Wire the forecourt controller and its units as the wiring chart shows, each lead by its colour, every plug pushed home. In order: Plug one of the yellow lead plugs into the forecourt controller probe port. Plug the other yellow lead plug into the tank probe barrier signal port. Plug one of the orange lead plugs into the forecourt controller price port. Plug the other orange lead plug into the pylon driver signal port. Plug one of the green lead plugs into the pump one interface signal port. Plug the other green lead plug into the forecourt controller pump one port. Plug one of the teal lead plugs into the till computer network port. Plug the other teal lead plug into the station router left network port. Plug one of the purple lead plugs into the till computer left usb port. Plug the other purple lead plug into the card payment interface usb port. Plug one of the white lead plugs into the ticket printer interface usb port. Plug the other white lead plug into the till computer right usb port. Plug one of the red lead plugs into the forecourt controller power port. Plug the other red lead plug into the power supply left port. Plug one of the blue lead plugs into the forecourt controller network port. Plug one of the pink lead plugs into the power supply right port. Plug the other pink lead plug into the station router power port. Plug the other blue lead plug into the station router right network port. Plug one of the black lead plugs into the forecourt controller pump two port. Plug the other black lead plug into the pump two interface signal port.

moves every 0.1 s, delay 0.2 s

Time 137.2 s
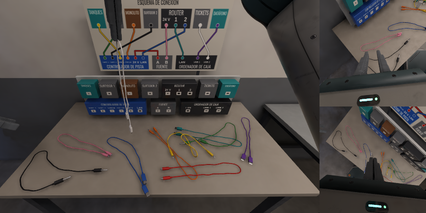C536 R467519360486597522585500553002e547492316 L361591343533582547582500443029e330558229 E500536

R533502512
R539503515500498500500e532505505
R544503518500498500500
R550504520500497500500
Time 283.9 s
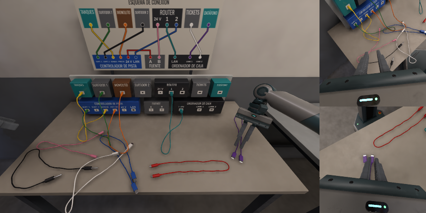C536 R592634349472590466424500564013e642578294 L362590342533582547582500443029e330562231 E500536

R505524506508500494500e504503493
R503537502e501510495
R501537500e499510498
R501526499e499507499
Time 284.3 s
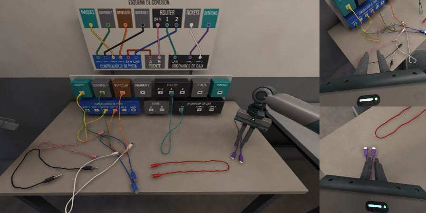C536 R595641353483596480424500565013e645578291 L362590342533582547582500443029e330562231 E500536

R500513499501500500500e500503499
R500504499501500500487e500502499
hold
hold
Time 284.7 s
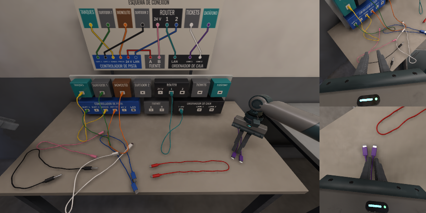C536 R595648353483597480424500565008e645580290 L362590342533582547582500443029e330562231 E500536

hold
hold
hold
R504496504
R506490508
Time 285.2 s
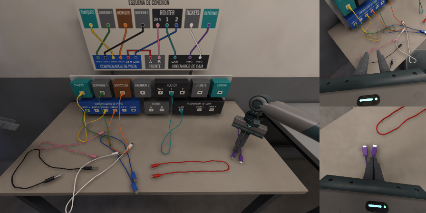C536 R595648353483597480424500565002e645580290 L362590342533582547582500443029e330562231 E500536

R500480507
R491476501
R485489495
R485507493
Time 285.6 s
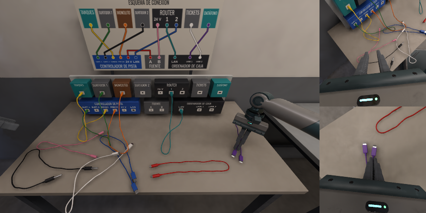C536 R595643355483597481424500565002e644579291 L362590342533582547582500443029e330562230 E500536

R489519494
R494519496500500500523
R498512498
hold
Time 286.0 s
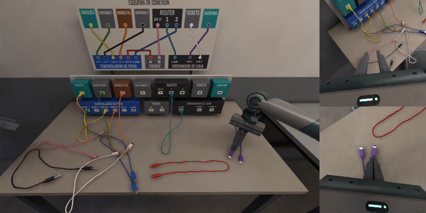C536 R591646353483597480424500565023e643580292 L362590342533582547582500443029e330562230 E500536

R500502499
hold
hold
hold
